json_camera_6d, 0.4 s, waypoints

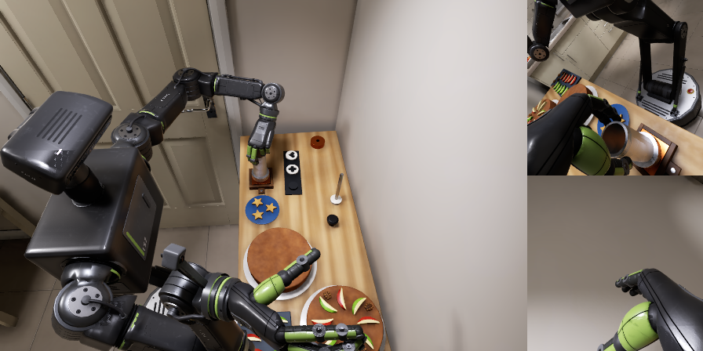R 86 149 414, 92 -39 4, 29 60 -75, 96, tips 15 -12 123, 21 106 124, 4 106 125, -13 107 122, -28 104 102. L -18 -74 1140, 5 62 78, 44 -72 54, 50, tips 15 -14 124, 24 -79 125, 5 -78 125, -10 -43 56, -22 -42 51. Base. Camera 992, -5 -62 -78
{"right": {"position": [0.086, 0.149, 0.414], "rotation": [-0.273, -0.700, -0.660, 0.286, 0.596, -0.751], "gripper": 0.096, "thumb": [0.015, -0.012, 0.123], "index": [0.021, 0.106, 0.124], "middle": [0.004, 0.106, 0.125], "ring": [-0.013, 0.107, 0.122], "little": [-0.028, 0.104, 0.102]}, "left": {"position": [-0.018, -0.074, 1.140], "rotation": [-0.897, -0.318, 0.308, 0.440, -0.719, 0.538], "gripper": 0.050, "thumb": [0.015, -0.014, 0.124], "index": [0.024, -0.079, 0.125], "middle": [0.005, -0.078, 0.125], "ring": [-0.010, -0.043, 0.056], "little": [-0.022, -0.042, 0.051]}, "base": [0.000, 0.000, 0.000]}

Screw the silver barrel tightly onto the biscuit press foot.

{"right": {"position": [0.086, 0.149, 0.414], "rotation": [-0.273, -0.699, -0.661, 0.286, 0.597, -0.750], "gripper": 0.096, "thumb": [0.015, -0.012, 0.123], "index": [0.021, 0.106, 0.124], "middle": [0.004, 0.106, 0.125], "ring": [-0.013, 0.107, 0.122], "little": [-0.028, 0.104, 0.102]}, "left": {"position": [-0.019, -0.074, 1.140], "rotation": [-0.970, 0.217, -0.112, -0.240, -0.756, 0.609], "gripper": 0.065, "thumb": [0.015, -0.006, 0.124], "index": [0.024, -0.086, 0.125], "middle": [0.006, -0.086, 0.125], "ring": [-0.010, -0.041, 0.063], "little": [-0.021, -0.040, 0.056]}, "base": [0.000, 0.000, 0.000]}
